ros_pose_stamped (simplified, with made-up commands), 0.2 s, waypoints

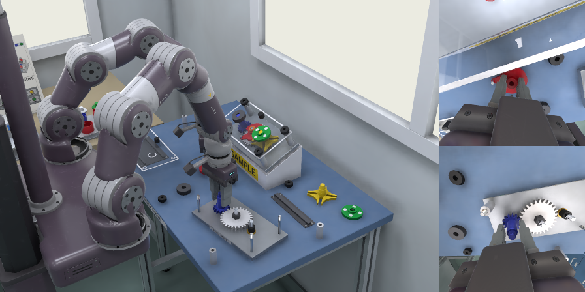R 391 -57 59, 0 0 -100, 16 -99 0, 32. L 469 148 27, 1 -1 -100, -50 -87 0, 25. Base. Camera -193 -1113 998, 41 74 -54, 86 -51 -4
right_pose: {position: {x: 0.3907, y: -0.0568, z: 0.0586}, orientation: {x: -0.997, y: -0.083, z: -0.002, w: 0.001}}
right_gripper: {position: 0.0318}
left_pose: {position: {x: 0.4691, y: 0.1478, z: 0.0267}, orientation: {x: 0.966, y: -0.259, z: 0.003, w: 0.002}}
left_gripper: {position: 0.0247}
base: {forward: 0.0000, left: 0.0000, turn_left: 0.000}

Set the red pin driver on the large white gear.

right_pose: {position: {x: 0.3905, y: -0.0562, z: 0.0652}, orientation: {x: -0.996, y: -0.087, z: -0.003, w: 0.001}}
left_pose: {position: {x: 0.4688, y: 0.1474, z: 0.0327}, orientation: {x: 0.966, y: -0.258, z: 0.003, w: -0.001}}
left_gripper: {position: 0.0000}
base: {forward: -0.0008, left: -0.0001, turn_left: 0.000}
